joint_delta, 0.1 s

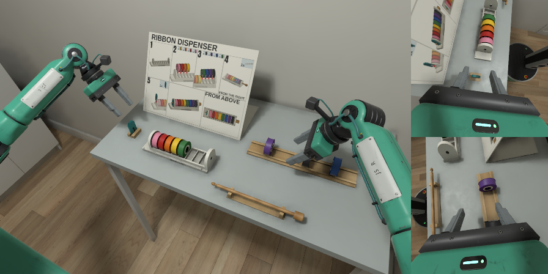R joints 63 42 -58 78 -81 81 -61, 685 -220 87, 0 58 -81, 100 0 0, 74. L joints 47 51 -30 88 -83 97 -64, 613 342 133, 0 -60 -80, -100 0 0, 50. Torso joints 631. Base. Camera 150 -261 695, 58 37 -73, 45 -89 -9

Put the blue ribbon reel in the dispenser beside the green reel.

R505517508447513526436500 B500500500
